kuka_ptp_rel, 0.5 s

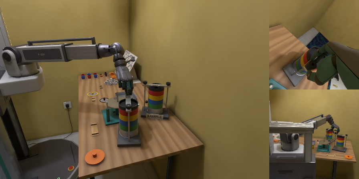R joints 41 94 168 -30 -73 58, 544 -533 1019, 1 1 -100, -10 -100 -1, 32, tips 15 24 122, 24 71 123, 7 71 123, -9 31 78, -18 32 70. Torso joints 672. Base. Camera 204 -1240 1376, 43 80 -40, 88 -47 0

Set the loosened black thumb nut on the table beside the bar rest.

PTP_REL {A1 -2.16, A2 -0.51, A3 70.5, A4 -5.21, A5 -23.35, A6 33.74}
GRIP(19.3)
SET_thumb({thumb_x 0.1, thumb_y 7.4, thumb_z -1.1})
SET_index({index_x 0.1, index_y -4.2, index_z 0.3})
SET_middle({middle_x 0.0, middle_y -5.0, middle_z -0.7})
